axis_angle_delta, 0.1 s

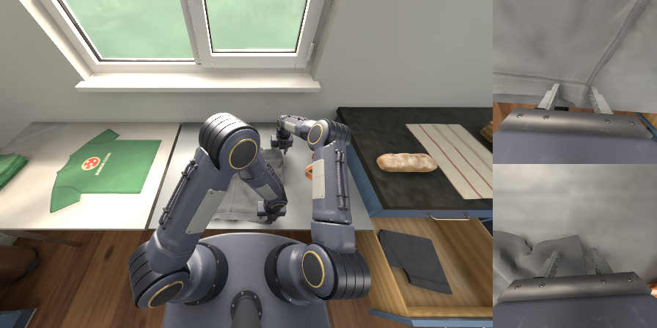R 642 -188 370, 0 0 -100, -1 -100 0, 60. L 273 -99 371, 0 0 -100, 0 -100 0, 59. Base. Head 0 55. Camera 46 -2 1110, 57 0 -82, 0 -100 0

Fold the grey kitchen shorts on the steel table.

right position: 0.0 0.0 -0.4; rotation: -0.94 -0.10 0.33 0.1
left position: 0.0 0.0 -0.1
head: -0.1 0.0
